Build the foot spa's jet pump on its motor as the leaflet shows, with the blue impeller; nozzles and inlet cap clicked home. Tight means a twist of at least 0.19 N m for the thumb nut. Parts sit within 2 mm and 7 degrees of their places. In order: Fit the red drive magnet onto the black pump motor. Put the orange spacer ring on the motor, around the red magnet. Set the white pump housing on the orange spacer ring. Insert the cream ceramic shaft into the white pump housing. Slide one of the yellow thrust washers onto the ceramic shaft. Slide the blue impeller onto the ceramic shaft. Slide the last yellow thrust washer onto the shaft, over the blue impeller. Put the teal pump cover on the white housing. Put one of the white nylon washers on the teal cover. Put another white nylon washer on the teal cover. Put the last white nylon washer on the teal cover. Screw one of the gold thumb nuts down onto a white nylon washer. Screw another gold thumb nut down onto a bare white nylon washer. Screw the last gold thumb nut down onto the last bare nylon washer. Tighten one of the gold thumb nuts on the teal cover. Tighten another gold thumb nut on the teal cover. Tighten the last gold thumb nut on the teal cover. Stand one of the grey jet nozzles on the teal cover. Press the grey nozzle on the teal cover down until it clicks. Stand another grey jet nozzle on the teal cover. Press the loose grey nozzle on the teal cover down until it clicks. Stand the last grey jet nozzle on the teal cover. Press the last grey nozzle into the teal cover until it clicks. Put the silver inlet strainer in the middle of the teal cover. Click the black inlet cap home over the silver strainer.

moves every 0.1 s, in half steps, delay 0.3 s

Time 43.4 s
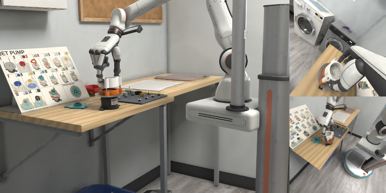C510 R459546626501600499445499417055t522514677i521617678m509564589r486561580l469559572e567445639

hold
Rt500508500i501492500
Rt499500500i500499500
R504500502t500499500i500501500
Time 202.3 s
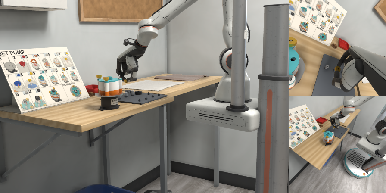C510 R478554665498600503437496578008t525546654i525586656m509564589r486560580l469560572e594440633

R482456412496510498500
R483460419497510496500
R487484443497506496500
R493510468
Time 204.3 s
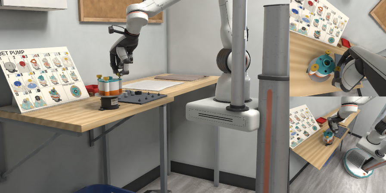C510 R472545633501600500448500586008t524546654i525586656m509564589r486560580l469560572e586441631

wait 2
R498500495502500501500t500503499i500496499
R494500489505500504500t500499500i500499500
R495500482i500501500
R500500480t501498500i500501499
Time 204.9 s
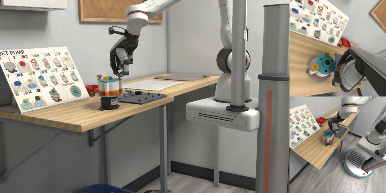C510 R472546633501600501448500586008t524546654i525586656m509564589r486560580l469560572e585441630

R510498493t500498500i500500499
R519498507
R527498513i501496498
R529500514i501495498
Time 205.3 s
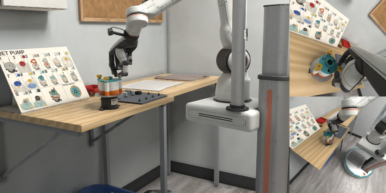C510 R472546631499600502448498586012t524544654i524592657m509564589r486560580l469560572e585441630

R511498523i501493497
R490498531
R479498517i500498499m500500501r500500501l500500501
R480500495i499502501m500499507r500497504l500499502
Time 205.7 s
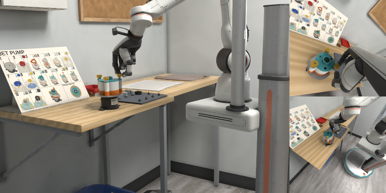C510 R475546634499600502448498586012t524543654i525589656m509564589r486560580l469560572e589440631

R477500487i499503501r501497504l500499502
R475498486t503504500m500499504r500499503l500499502
R494498480t504505499r500501502l501500502
R515498472t503505499l501500502
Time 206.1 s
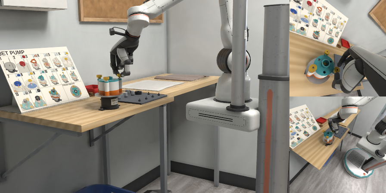C510 R471546634499600502448498585015t522539655i525589656m509563595r486558583l468559574e585441630

R526498488t501501500m500500502r500500503l501498503
R523498507t499499501i500500501m500499505l501497504
R528500515r500500503
R529500514t499499500r500499503l500500502
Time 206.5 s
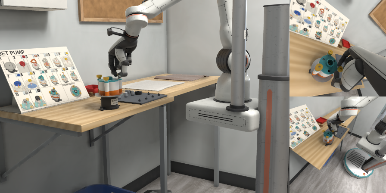C510 R471546630499600503448497585012t526544654i524592657m509562596r486558586l469558577e585441630

R510500522i501495499
R487498532i501495498l500500501
R479498517i500498499m500500501l501500501
R481500493i500501500m500500503r499500502l501500502
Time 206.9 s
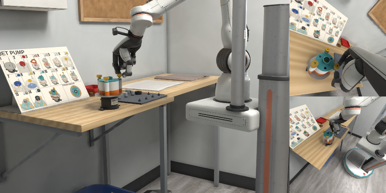C510 R475546634499600502448498586011t524543655i525591657m509561601r486557589l469556580e589440631

R477500487
R476498489t503504499i500501500
R496498480t503505499
R515498472t502505499
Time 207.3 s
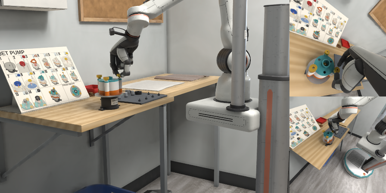C510 R471546634499600502448498585015t522539655i525590656m509561603r486557591l470556582e584441630

R525498485l500500501
R523498507t500499500m500501501r500500501
R528500515
R528500515t499499500
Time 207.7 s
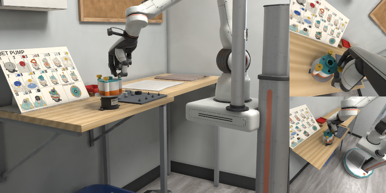C510 R471546630499600503448497585011t525544654i525592657m509561603r486557592l470556583e585441630

R510500522i500496499
R488500530i500496499
R479498517l501500501
R480498495i499500500r500500501
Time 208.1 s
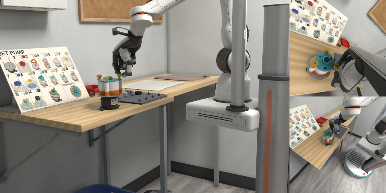C510 R475546634499600502448498586012t524543654i525591657m509562604r486557592l469556583e589440631

R477498487t502502500i500501500
R476500489t504504499
R494498480
R515498472t503505499
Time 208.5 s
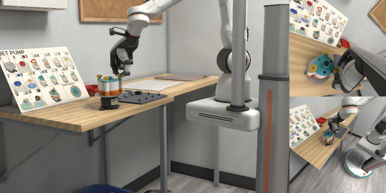C510 R471546634499600502448498585015t522539655i525590656m509562604r486557593l470556584e585441630

R525498485t501502500m499500501
R523500507t499500500
R526500515t499499500m500500501
R529500514t499499500i500496499
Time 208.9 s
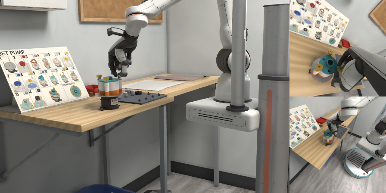C510 R472546630499600503448497585012t526544654i525592657m509562605r486557593l470556584e585441630

R511498523
R489498532i500495499
R479500517i500498500
R478500494i500501500
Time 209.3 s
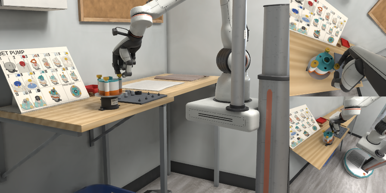C510 R475546634499600502448498586012t525543654i525591657m509562605r486557593l470556584e589440631

R477498487i500501500
R476500489
R494500480t503505499
R514498471t502505499
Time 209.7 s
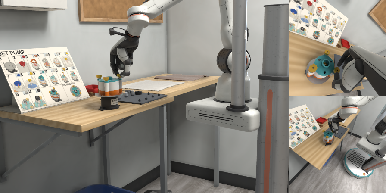C510 R471546634499600502448498585016t522539655i525591656m509562605r486557593l470556584e585441630

R525498485
R525498507t500499500
R528500515t499499500
R530500512t499499500i500496499
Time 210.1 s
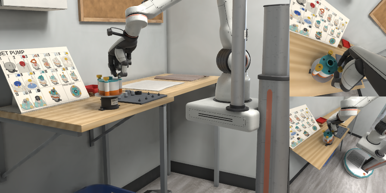C510 R471546630499600503448497585011t525544654i525592657m509562605r486557593l470556584e585441630

R522500506
Ri500495498
hold
Ri501495498
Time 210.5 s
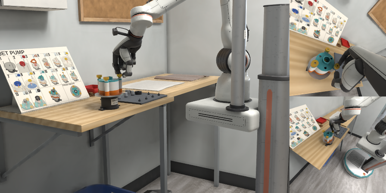C510 R476546633499600502448498586013t524543654i524593657m509562605r486557593l470556584e589440631

R501498503
R492498516
R482498529i500495498
R479498517i500499500
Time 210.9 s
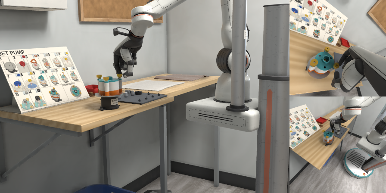C510 R476546633499600502448498586012t524543654i524592657m509562605r486557593l470556584e589440631

R480498495i500502501
R476498489
R476500489t503504499
R494500480500500500500
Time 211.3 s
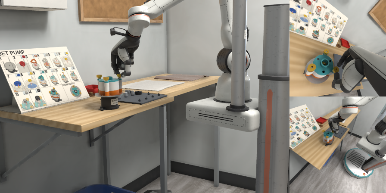C510 R472546635499600502448498585014t522540655i525589656m509562605r486557593l470556584e586441631

R516498470t502505498
R525498485t501502499
R523498507t499500500
R528500515t499499501
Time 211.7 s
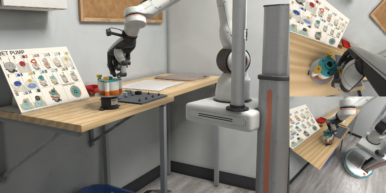C510 R471546631499600502448498586011t525544654i525590656m509562605r486557593l470556584e584441630

R528500515
R510500522i500495499
R488500530
R479500517
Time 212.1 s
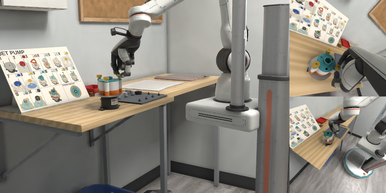C510 R475546633499600502448498585013t524543655i525593657m509562605r486557593l470556584e588440631

R480498495i500501500
R477498487
R476500489t503504499
R494498480
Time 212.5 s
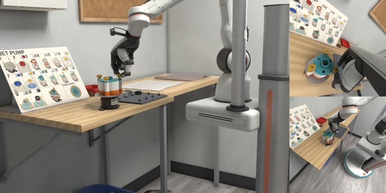C510 R472546635500600502448498585015t522540655i525590657m509562605r486557593l470556584e586441631

R515498472t503505498
R525498485t501502499
R523498507t500499500
R528500515
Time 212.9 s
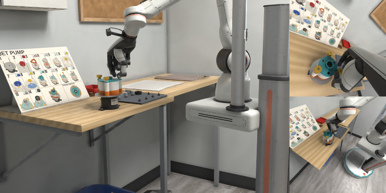C510 R471546631499600502448498586011t525544654i525591657m509562605r486557593l470556584e584441630

R528500515i500496499
R509500524t499500500
R487500532i500495498
R479500517i500498499
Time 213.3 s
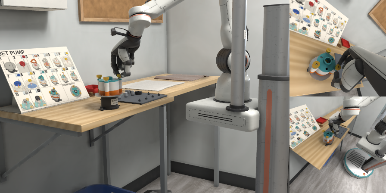C510 R475546633499600502448498585014t525543654i524593657m509562605r486557593l470556584e588440631

R481498493i500501500
R477498487t502503500
R476498489
R494498480t504505499
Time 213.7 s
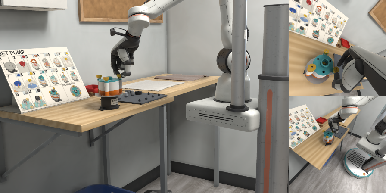C510 R472546635500600502448498585015t522540655i525590656m509562605r486557593l470556584e586441631

R515498472t503505499
R525498485t501502499
R523500507t499499500
R526500515
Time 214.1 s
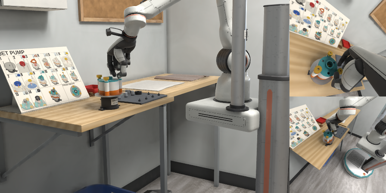C510 R470546631499600502448498586011t525544655i525591656m509562605r486557593l470556584e584441630

R528500515i500496499
R511500523
R490500531i500495499
R479498517i500498500
